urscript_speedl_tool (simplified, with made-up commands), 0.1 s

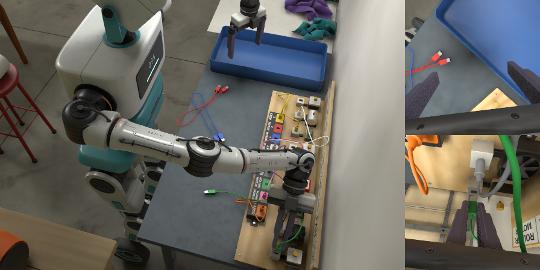R 231 1050 387, -20 71 -68, 96 1 -28, 15. L 171 946 1138, 0 100 0, 81 0 58, 128. Base. Camera 1124, 0 80 60, 100 -1 0

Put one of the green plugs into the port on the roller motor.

right: speedl(in_tool([0.025, -0.001, 0.016, -0.07, 0.01, 0.07]), a=5)
right: rq_move(255)
left: speedl(in_tool([0.000, 0.000, 0.000, 0.00, 0.00, 0.00]), a=5)
left: rq_move(0)
set_base([0.000, 0.000, 0.00])
